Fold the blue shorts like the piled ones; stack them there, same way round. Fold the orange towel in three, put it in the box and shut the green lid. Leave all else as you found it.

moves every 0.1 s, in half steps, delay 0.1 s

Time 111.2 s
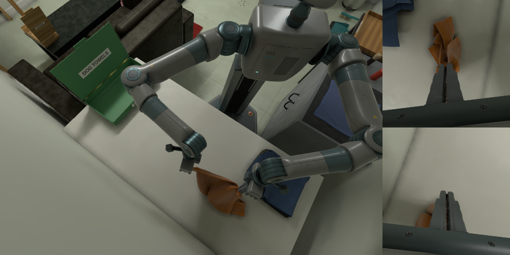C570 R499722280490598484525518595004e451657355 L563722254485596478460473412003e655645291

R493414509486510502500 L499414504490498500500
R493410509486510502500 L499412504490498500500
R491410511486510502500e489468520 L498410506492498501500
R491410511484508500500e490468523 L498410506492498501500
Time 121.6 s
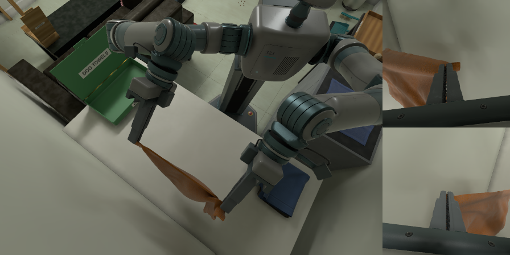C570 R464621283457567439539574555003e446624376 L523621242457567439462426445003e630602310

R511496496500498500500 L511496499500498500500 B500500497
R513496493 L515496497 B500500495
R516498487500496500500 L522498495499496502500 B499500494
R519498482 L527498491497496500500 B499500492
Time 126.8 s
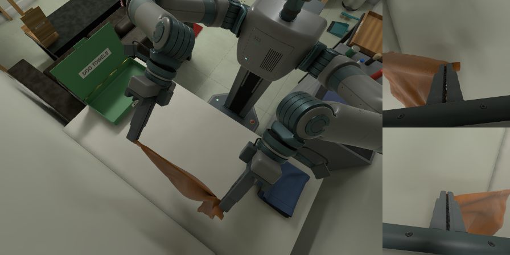C570 R463621284457567439539574554003e463610398 L522621242456567439461425446003e633602286

hold
hold
hold
hold
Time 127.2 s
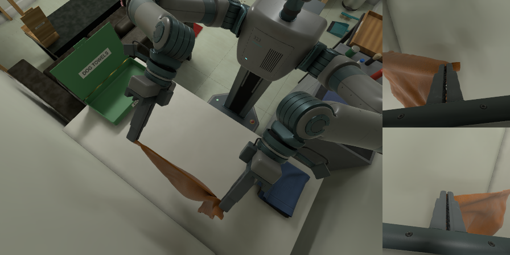C570 R463621284457567439539574554003e463610398 L522621242456567439461425446003e633602286

hold
hold
hold
hold
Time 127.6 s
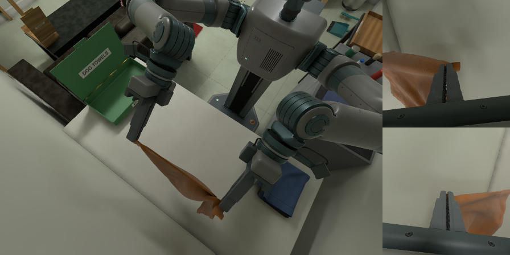C570 R463621284457567439539574554003e463610398 L522621242456567439461425446003e633602286

hold
hold
hold
hold
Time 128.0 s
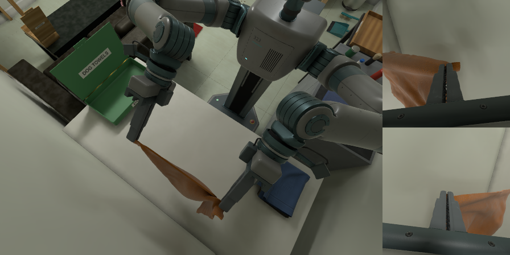C570 R463621284457567439539574554003e463610398 L522621242456567439461425446003e633602286

hold
hold
hold
hold
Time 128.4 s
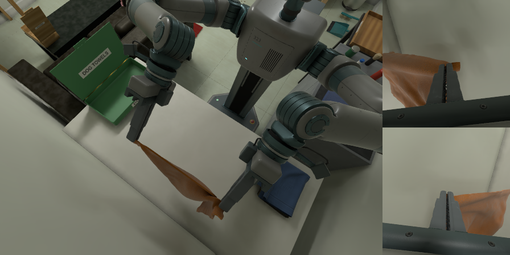C570 R463621284457567439539574554003e463610398 L522621242456567439461425446003e633602286

hold
hold
hold
hold
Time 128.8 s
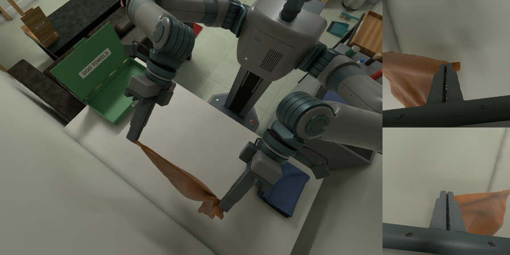C570 R463621284457567439539574554003e463610398 L522621242456567439461425446003e633602286

R502500501 L502500501
R500506500500500500500 L500506500503496502500
R498514496501500498500 L498514499508490506500
R497524495502500497500 L497524495513484510500
R495530493505500497500 L495530493516478515500
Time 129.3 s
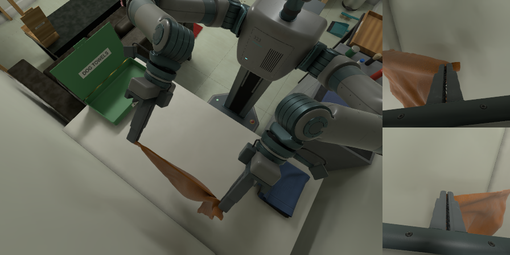C570 R463623284457567440539574555003e463611397 L522623242457567440465426443003e633602286

R497536495505500497500 L497536495518476517500
R498536496505500497500 L498536496519474518500
R498536499505500497500 L500536500520474516500
R500534500505500497500 L500536500520474516500
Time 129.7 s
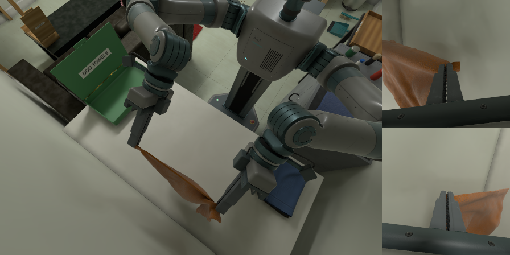C570 R462629282459570442540571557003e463613396 L521629241459570441480430431003e631605284

R499534502507500495500 L500536503520474516500
R500536503507500495500 L500536503520474516500
R502536504507500495500 L502536504520474516500
R503536505507500495500 L503536505522474515500
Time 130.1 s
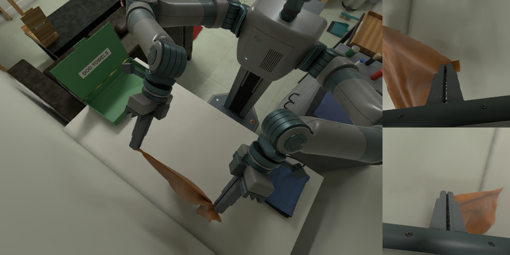C570 R462635282461573444542568560003e462616395 L521635241461573444497438422003e630608283

R505534507507500495500 L505534507522472515500
R507534511507500495500 L507532511522472515500
R510534513508500493500 L510534513520472513500
R512534517508500493500 L513534518520474513500
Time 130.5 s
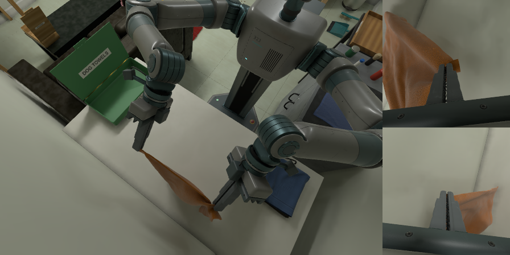C570 R463641283463576447544565563003e461618394 L521641241463576447514448416003e629611282

R519534528509500492500 L520536526518480507500
R527536537511500493500 L525536536516488502500
R534538547511500493500 L533538549514494496500
R540540555512500492500 L538538556513498493500
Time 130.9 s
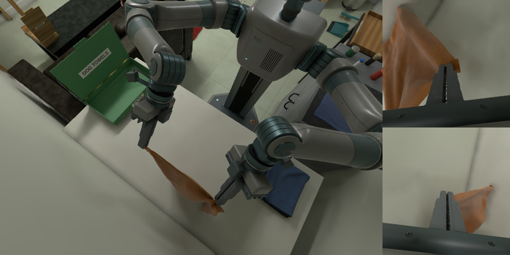C570 R465648287466580451546560566003e460620395 L524648245466580451525457413003e630613280

R541540558512500492500 L541540558512500492500e519506495
R538542558513500490500 L539542557512500492500
R538544556513500490500 L539544554512500492500
R537546553513500490500 L537546553515500491500
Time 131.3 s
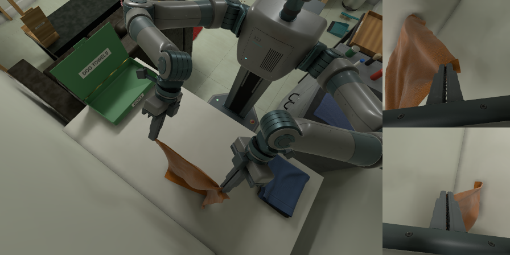C570 R472655296470585456548553569003e457622398 L531655254469584456524462411003e634614280

R536546551513500490500 L536546551515500491500
R536546551515500491500 L536546551515500491500
R536548551515500491500 L536546551513500490500
R536548551515500491500 L536548551513500490500
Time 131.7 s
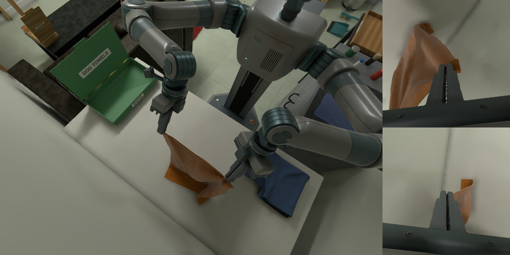C570 R478663304474589462551546573003e455625401 L536663263474589462522468408003e637616278

R534548550513500490500 L536548551515500491500
R534548550513502490500 L534550550515500491500
R535550549513500490500 L535548549515500491500
R535550549513500490500 L535548549512500492500
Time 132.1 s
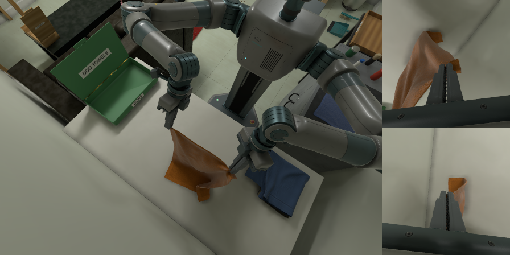C570 R483671312478593469554538576003e453628402 L542671271478593469520473406003e640619277

R535550549512500492500 L534548550512500492500e508518493
R534550550512500492500 L533550549512500492500e507516495
R534550550512500492500e492520507 L533550549512500492500
R533548549512500492500 L534550547512500492500
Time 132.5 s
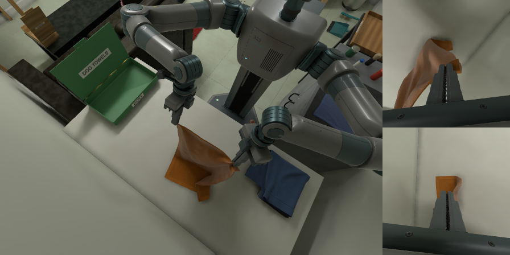C570 R489680320483595475555530578003e452632404 L547680278483595475519479404003e641622276

R532546543511500493500 L531546545511500493500
R530542539511500493500 L529542541511500493500
R525536533 L524534534
R517526527507500495500 L520526526507500495500
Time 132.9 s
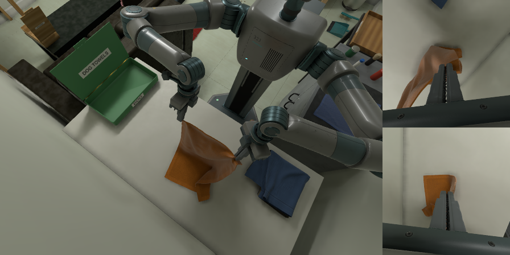C570 R494687326487597481556523579003e450635405 L552687285487597481519483403003e643625275

R511516519 L512516517504500498500
hold
hold
hold
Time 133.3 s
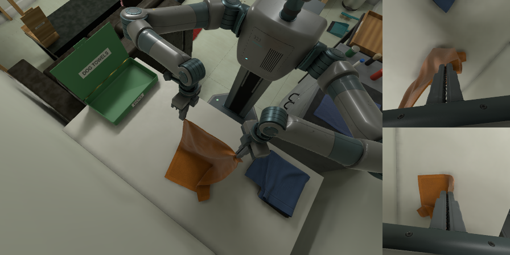C570 R495690329488598483556521580003e450637406 L554690288488598483518485403003e643626275

hold
hold
hold
R500498503 L502498504
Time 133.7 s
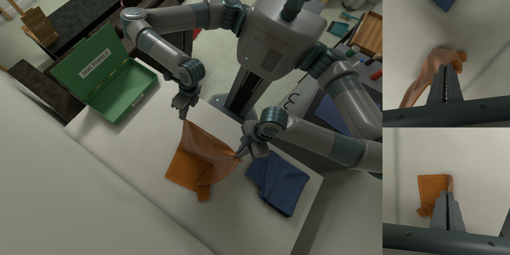C570 R495690329488598483556521580003e450637406 L554690288488598483518485403003e643627275

hold
hold
L500496503
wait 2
L500498503
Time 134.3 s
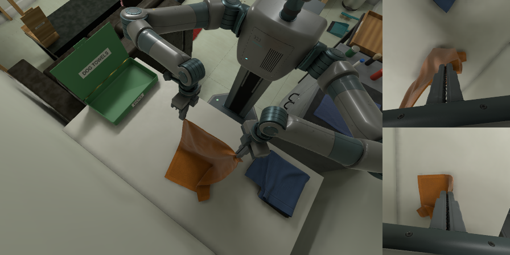C570 R495690329488598483556521580003e450637406 L554690288488598483518485403003e643626275

hold
hold
hold
R495482491499500502500 L493484492500494503500
R486466479 L485466480501488506500
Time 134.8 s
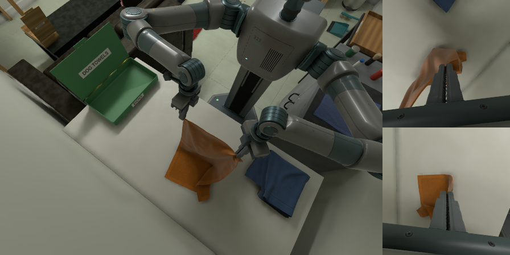C570 R495690329488598483556521580003e450637406 L554690288488598483518485403003e643626275

R476446466496500502500 L476444466499480507500
R471432456495500503500 L469432455500474510500
R465424451493500505500 L465424451498470512500
R464420449492500507500 L461422449497468513500
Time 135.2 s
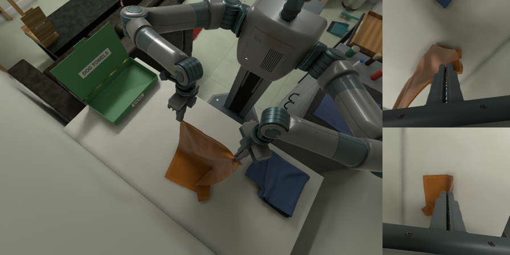C570 R492684324487597481556523580003e451634404 L550683283487597482528486405003e642624275

R463420447492500507500 L463420447497466513500
R464420449492500507500 L466422447497466513500e470464515
R463422450493500505500 L464422449497466513500
R463422450492500507500 L464422449497466513500
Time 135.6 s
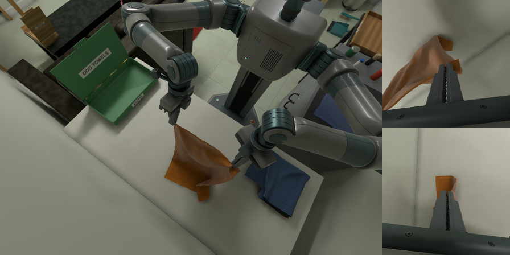C570 R485671315484596478555527579003e454628401 L544671274484596478546488412003e638619277

R463424450491500505500 L464422449497466513500
R461422449491500505500 L466422447499464514500
R461422449491500505500 L466422447499462517500
R461422449491500505500 L466422447499462517500
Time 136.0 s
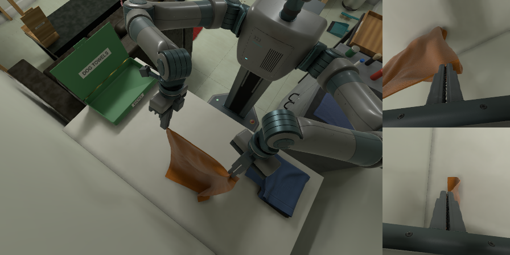C570 R479658306482595474555532578003e458622397 L538658265482595474563491423003e633613280

R462424452491500508500 L467424448498462519500
R463426453491500508500 L469426449498462519500
R464428456491500508500 L470430451498462519500
R467434458489500507500 L471432454499464517500
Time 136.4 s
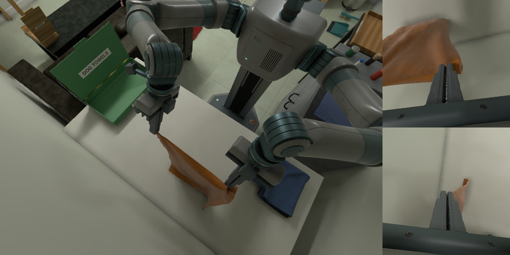C570 R472646298479593470554537576003e463616393 L532646256478593470579499438003e628608283

R469442462 L474442459500466516500
R472450468492500507500 L477450464500468516500
R477462474 L482462471502472514500
R485472483 L489472478501478511500
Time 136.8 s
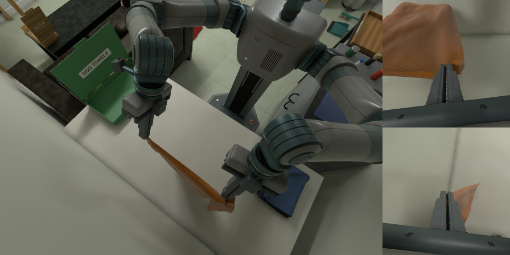C570 R467636291477591466552541575003e468612389 L527636249476591467589507455003e622605286

R492482491498502503500 L497482488499486507500
L501490496
hold
R499498504499500502500
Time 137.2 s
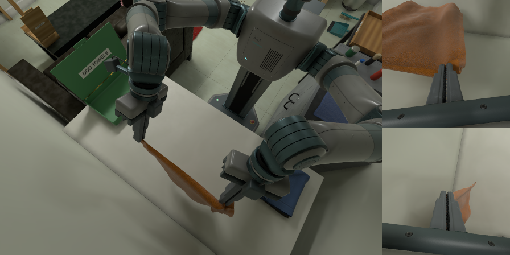C570 R465633288475590465552543574003e470610387 L525633246474590465592512463003e620604287

hold
hold
hold
hold
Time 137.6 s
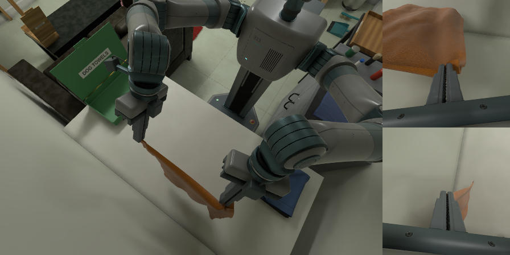C570 R465633288475590464552544574003e470610388 L525632245474590464592512463003e620603287

hold
hold
hold
hold
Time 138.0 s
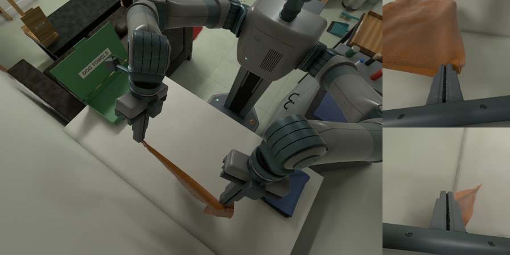C570 R465633288475590464551544574003e470610388 L525632245474590464592512463003e620603288

hold
hold
hold
hold
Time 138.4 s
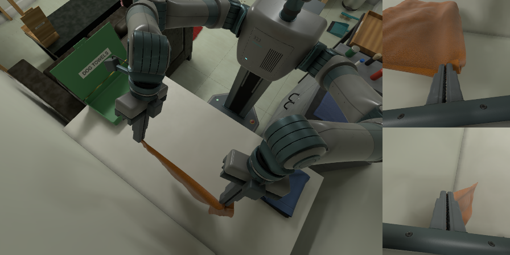C570 R465633288475590464551544574003e470610388 L525632245474590464592512463003e620603288

hold
hold
hold
hold
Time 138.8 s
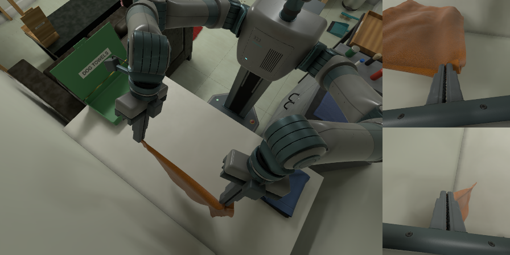C570 R465633288475590464551544574003e470610388 L525632245474590464592512463003e620603288

hold
hold
hold
hold
